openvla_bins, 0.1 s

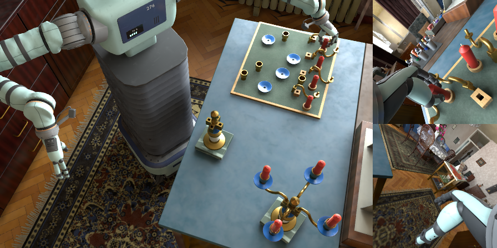R -379 122 1131, 6 50 86, 16 85 -50, 81, tips 12 -8 104, 17 86 105, 4 87 105. L 592 -343 1534, 7 49 87, -90 -35 27, 13, tips 12 -24 104, 20 -49 106, 5 -51 105. Base. Camera 1258, -6 -50 -87

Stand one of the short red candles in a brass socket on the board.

128 128 128 128 128 128 255 128 128 128 128 128 128 128 128 128 128 128 128 128 128 128 0 128 128 128 128 128 128 128 128 128 128 128 128
